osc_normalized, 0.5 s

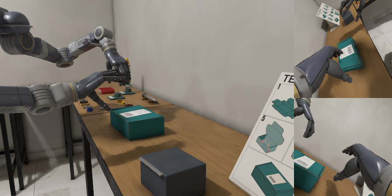R 536 29 950, 63 57 -53, 39 36 85, 92, tips 15 -8 124, 21 97 127, 4 101 125, -12 101 122, -28 100 105. L 465 300 953, -1 1 -100, -72 70 1, 93, tips 15 7 125, 21 -101 125, 4 -101 125, -13 -102 122, -27 -99 105. Base. Camera 768 -769 1095, -15 97 -20, 99 15 -3

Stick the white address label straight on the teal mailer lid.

[0.002, -0.001, -0.001, 0.000, 0.000, 0.000, -0.92, 0.000, 0.000, 0.000, 0.000, 0.000, 0.000, 0.000, 0.000, 0.000, 0.000, 0.000, 0.000, 0.000, 0.000, 0.000, -0.011, 0.008, 0.004, 0.000, 0.000, 0.000, -0.94, 0.000, 0.000, 0.000, 0.000, 0.000, 0.000, 0.000, 0.000, 0.000, 0.000, 0.000, 0.000, 0.000, 0.000, 0.000, 0.000, 0.000, 0.000]
